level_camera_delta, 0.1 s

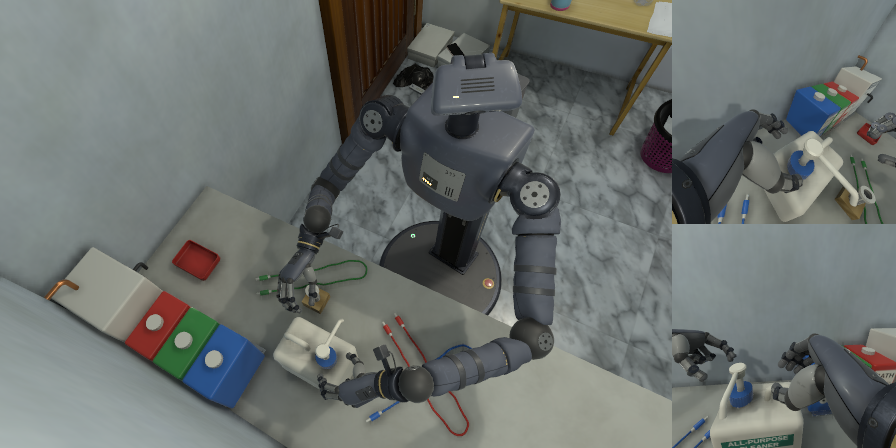R -205 1090 377, 14 66 -74, -74 -43 -52, 27, tips 16 28 123, 21 68 124, 4 72 125, -12 73 122, -27 75 109. L -127 1120 224, -48 64 60, 78 -1 63, 68, tips 15 -5 124, 24 -88 126, 7 -88 125, -10 -40 66, -21 -39 60. Base. Camera 2147, -10 87 48, 99 11 0

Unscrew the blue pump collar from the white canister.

R497512494505500518508t499494501i500505501m500500500r500500500l500500500 L496512505500500500499t500500500i500500500m500499500r500500499l500500500 B500500500
